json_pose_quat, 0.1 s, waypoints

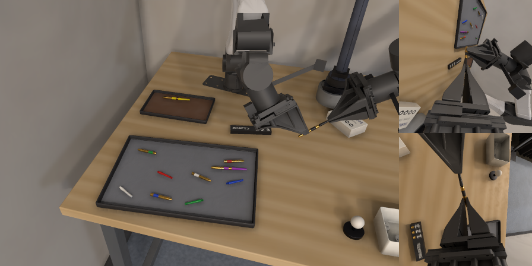R 329 -35 914, 12 61 -78, 81 39 43, 6. L 293 17 937, 35 -81 -47, 13 -46 88, 3. Camera 958 12 1398, -69 -33 -64, -43 90 0
{"right": {"position": [0.329, -0.035, 0.914], "rotation": [0.097, -0.453, -0.828, -0.315], "gripper": 0.006}, "left": {"position": [0.293, 0.017, 0.937], "rotation": [0.500, 0.845, 0.149, 0.120], "gripper": 0.003}}

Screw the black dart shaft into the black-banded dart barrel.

{"right": {"position": [0.328, -0.035, 0.915], "rotation": [0.093, -0.454, -0.828, -0.316], "gripper": 0.001}, "left": {"rotation": [0.467, 0.866, 0.061, 0.171], "gripper": 0.000}}
